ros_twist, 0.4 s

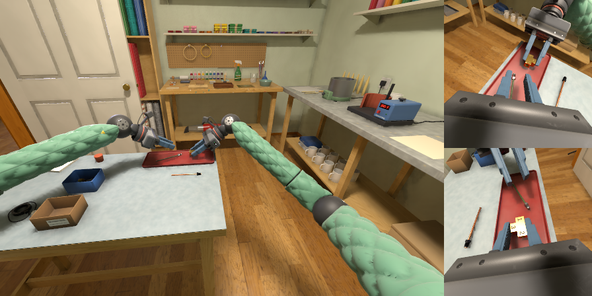R 875 39 35, -10 82 -57, 99 13 1, 30. L 879 137 74, 28 -77 -57, -94 -35 0, 26. Camera 154 -8 464, 86 -10 -50, -11 -99 0

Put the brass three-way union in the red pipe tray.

right_twist: {linear: {x: 0.001, y: -0.001, z: -0.025}, angular: {x: 0.00, y: 0.00, z: 0.00}}
right_gripper: {position: 0.048}
left_twist: {linear: {x: -0.019, y: 0.054, z: 0.103}, angular: {x: 0.00, y: 0.00, z: 0.00}}
left_gripper: {position: 0.026}
